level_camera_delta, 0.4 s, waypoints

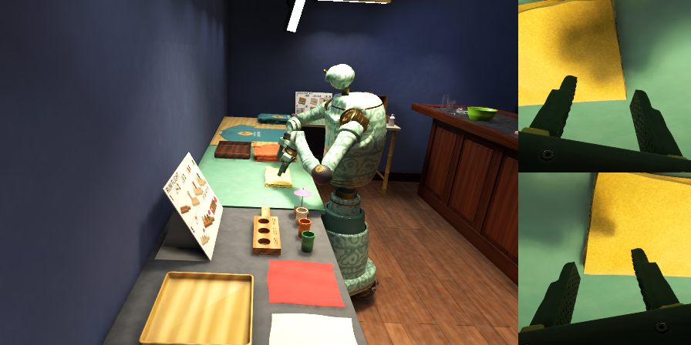R 153 607 1986, -33 93 -13, 37 0 -93, 51. L 148 607 1733, -32 94 15, -42 0 -91, 53. Base. Camera 691, 1 33 94, 100 -4 0

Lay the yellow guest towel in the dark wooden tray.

R491515499500548503504 L492514501501457502502 B500500500
